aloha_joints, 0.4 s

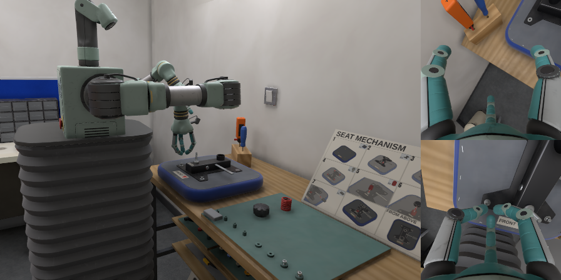R joints 92 6 -97 112 -128 97 0, 389 71 124, 11 8 -99, -19 -98 -10, 12, tips 0 -15 145, 12 7 144, -12 7 144. L joints 63 61 -39 113 -132 102 -108, 536 306 266, 50 -31 -81, -51 -86 1, 142, tips 0 82 147, 71 -41 147, -71 -41 147. Torso joints 413. Base. Camera -96 -1061 479, 46 85 -24, 88 -47 3
[1.104, 1.068, -0.674, 1.977, -2.303, 1.786, -1.886, 1.00, 0.000, 0.082, 0.147, 0.071, -0.041, 0.147, -0.071, -0.041, 0.147, 1.600, 0.100, -1.692, 1.958, -2.236, 1.688, -0.008, 0.09, 0.000, -0.015, 0.145, 0.012, 0.007, 0.144, -0.012, 0.007, 0.144, 0.413, 0.000, 0.000, 0.000]

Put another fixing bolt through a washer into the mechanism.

[1.104, 1.068, -0.674, 1.975, -2.303, 1.786, -1.887, 1.00, 0.000, 0.082, 0.147, 0.071, -0.041, 0.147, -0.071, -0.041, 0.147, 1.715, 0.432, -1.638, 2.269, -2.375, 1.629, 0.043, 0.16, 0.000, -0.019, 0.147, 0.017, 0.010, 0.147, -0.017, 0.010, 0.147, 0.413, 0.000, 0.000, 0.000]
